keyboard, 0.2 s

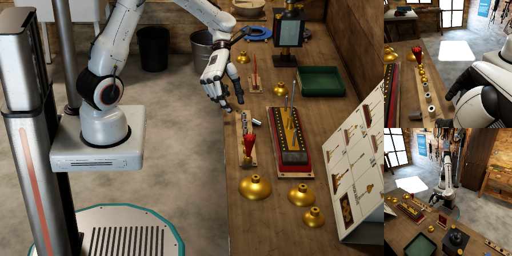R 139 976 1572, 42 84 -35, -63 0 -77, 26, tips 21 34 177, 21 101 179, 9 62 106, -14 57 94, -31 56 85. Base. Camera 1040, -1 57 82, 100 1 0

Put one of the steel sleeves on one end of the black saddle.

> d1 f1 s1 x3 thumb 0 1 -1 index 1 -4 -1
